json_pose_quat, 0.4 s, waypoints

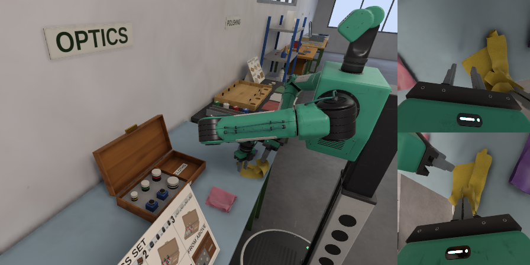R 304 -122 72, 17 53 -83, 47 -79 -41, 2. L 385 -15 49, -1 0 -100, -44 -90 0, 36. Base. Camera 155 1040 829, 38 -79 -48, -88 -46 6
{"right": {"position": [0.304, -0.122, 0.072], "rotation": [0.251, -0.933, -0.210, -0.149], "gripper": 0.002}, "left": {"position": [0.385, -0.015, 0.049], "rotation": [0.000, 0.974, -0.227, -0.003], "gripper": 0.036}, "base": [0.000, 0.000, 0.000]}

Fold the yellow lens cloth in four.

{"right": {"rotation": [0.252, -0.933, -0.210, -0.149], "gripper": 0.001}, "left": {"position": [0.372, -0.034, 0.017], "rotation": [0.003, 0.977, -0.214, -0.003], "gripper": 0.032}}
